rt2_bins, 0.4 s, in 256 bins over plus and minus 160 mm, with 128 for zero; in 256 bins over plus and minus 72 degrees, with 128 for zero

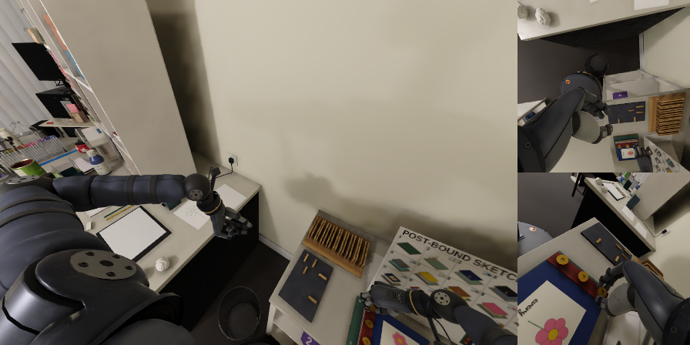R 458 -231 60, 0 -1 -100, 0 100 -1, 13, tips 15 33 124, 24 60 125, 6 61 125, -10 42 56, -22 41 51. L 388 235 305, 33 -81 -49, 18 -45 87, 17, tips 15 -31 125, 24 -62 126, 6 -63 125, -10 -40 66, -21 -39 60. Base. Camera 124 41 809, 67 37 -64, 48 -88 0

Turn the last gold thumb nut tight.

0 128 127 128 128 129 81 255 129 128 128 128 128 128 128 128 128 128 129 127 128 128 128 128 128 128 128 128 128 211 128 128 128 128 128 128 128 128 128 128 128 128 128 128 128 128 128 128
